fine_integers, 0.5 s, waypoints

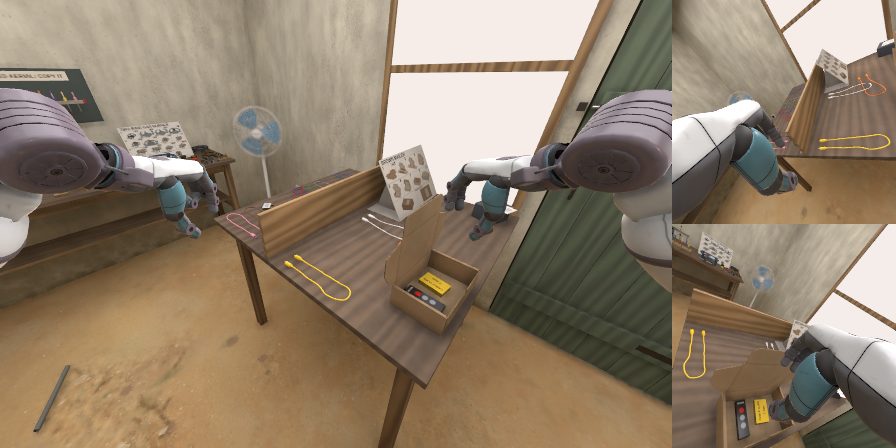R 661 -268 1164, 25 5 -97, 95 16 25, 65, tips 21 15 153, 30 101 154, 6 100 155. L 657 273 1165, 25 -4 -97, -95 16 -25, 31, tips 21 -23 153, 21 -93 155, 9 -54 93. Base. Head 0 31. Camera 226 -1 1413, 85 0 -52, 0 -100 0
66142,-26789,116386,19109,22701,2917,6492,2108,1512,15331,2990,10087,15446,570,10000,15454,65710,27341,116510,-19098,22669,-2897,3069,2099,-2264,15348,2148,-9338,15465,880,-5407,9270,0,0,0,-1,5495

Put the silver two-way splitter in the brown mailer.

66162,-26742,116391,19108,22700,2907,6516,2099,1526,15333,2993,10113,15456,564,10035,15455,65732,27390,116488,-19102,22673,-2902,3040,2098,-2282,15348,2121,-9300,15459,879,-5410,9284,1651,3589,-319,0,5495
